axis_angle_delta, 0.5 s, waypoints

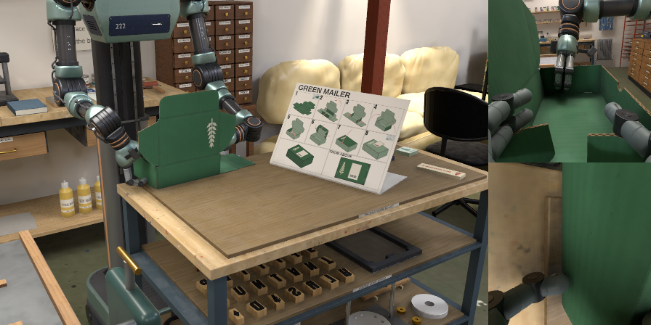R 449 -151 24, 15 48 -87, -9 88 47, 8, tips 0 -9 127, 12 16 130, -12 16 131. L 423 36 93, 2 -99 -11, -99 -1 -11, 76, tips 0 46 146, 12 -47 147, -12 -47 147. Base. Camera 1882 -805 636, -77 55 -33, 58 82 0

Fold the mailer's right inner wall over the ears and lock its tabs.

right position: 0.1 -0.1 0.3; rotation: 0.99 -0.02 0.15 7.6; gripper: 0.0; thumb: 0.0 1.5 -1.0; index: 0.0 -1.4 -0.8; middle: 0.0 -1.7 -1.0
left position: -0.3 0.3 -1.1; rotation: -0.23 0.96 0.16 1.0; gripper: 7.9; thumb: 0.0 0.3 0.0; index: 0.0 0.0 0.0; middle: 0.0 -0.1 0.0
